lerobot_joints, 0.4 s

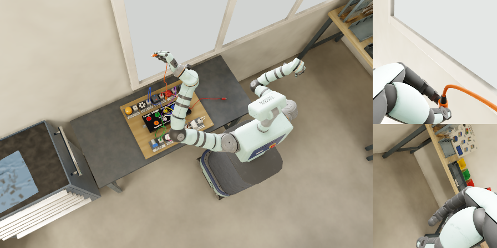R joints 68 5 65 132 -36 -122 8, 270 -519 1059, -25 -4 -97, 17 -99 0, 11, tips 13 23 104, 13 55 105, 5 37 62. L joints 120 85 -63 94 46 -84 76, 543 413 1535, 77 57 -29, -30 -8 -95, 2, tips 14 -30 105, 13 -50 106, 6 -38 52. Torso joints 243. Base. Camera -154 722 2694, 26 -22 -94, -47 -88 7
{"right_j1.pos": 68.4, "right_j2.pos": 4.6, "right_j3.pos": 65.2, "right_j4.pos": 132.5, "right_j5.pos": -36.0, "right_j6.pos": -121.8, "right_j7.pos": 8.4, "right_grip.pos": 13, "right_thumb_x.pos": 13.0, "right_thumb_y.pos": 22.7, "right_thumb_z.pos": 104.2, "right_index_x.pos": 13.1, "right_index_y.pos": 55.3, "right_index_z.pos": 104.9, "right_middle_x.pos": 5.5, "right_middle_y.pos": 36.5, "right_middle_z.pos": 62.2, "left_j1.pos": 119.5, "left_j2.pos": 85.5, "left_j3.pos": -63.2, "left_j4.pos": 94.1, "left_j5.pos": 45.8, "left_j6.pos": -84.1, "left_j7.pos": 76.5, "left_grip.pos": 2, "left_thumb_x.pos": 14.0, "left_thumb_y.pos": -29.5, "left_thumb_z.pos": 104.6, "left_index_x.pos": 13.3, "left_index_y.pos": -49.8, "left_index_z.pos": 106.4, "left_middle_x.pos": 5.8, "left_middle_y.pos": -37.6, "left_middle_z.pos": 52.4, "t1.pos": 242.6, "forward.pos": 0.0, "left.pos": 0.0, "turn_left.pos": 0.0}

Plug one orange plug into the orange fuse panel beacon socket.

{"right_j1.pos": 68.6, "right_j2.pos": 4.2, "right_j3.pos": 64.7, "right_j4.pos": 133.1, "right_j5.pos": -36.4, "right_j6.pos": -122.1, "right_j7.pos": 8.3, "right_grip.pos": 13, "right_thumb_x.pos": 12.7, "right_thumb_y.pos": 22.9, "right_thumb_z.pos": 104.0, "right_index_x.pos": 12.6, "right_index_y.pos": 55.9, "right_index_z.pos": 104.7, "right_middle_x.pos": 5.5, "right_middle_y.pos": 36.6, "right_middle_z.pos": 62.2, "left_j1.pos": 119.3, "left_j2.pos": 86.3, "left_j3.pos": -63.1, "left_j4.pos": 94.3, "left_j5.pos": 45.9, "left_j6.pos": -83.5, "left_j7.pos": 76.4, "left_grip.pos": 0, "left_thumb_x.pos": 16.0, "left_thumb_y.pos": -41.6, "left_thumb_z.pos": 100.5, "left_index_x.pos": 15.1, "left_index_y.pos": -38.1, "left_index_z.pos": 101.9, "left_middle_x.pos": 5.8, "left_middle_y.pos": -37.6, "left_middle_z.pos": 52.3, "t1.pos": 242.7, "forward.pos": -4.5, "left.pos": 21.8, "turn_left.pos": 0.0}
